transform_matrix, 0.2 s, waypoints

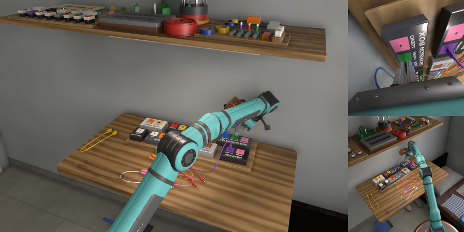R 968 -103 79, -13 51 -85, -97 -26 0, 7. Base. Camera -248 -594 864, 71 52 -48, 59 -81 1
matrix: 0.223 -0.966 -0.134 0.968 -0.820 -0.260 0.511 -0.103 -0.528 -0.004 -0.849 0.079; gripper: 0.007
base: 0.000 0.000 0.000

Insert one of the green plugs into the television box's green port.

matrix: 0.219 -0.965 -0.141 0.968 -0.806 -0.261 0.531 -0.102 -0.549 -0.003 -0.835 0.068; gripper: 0.000
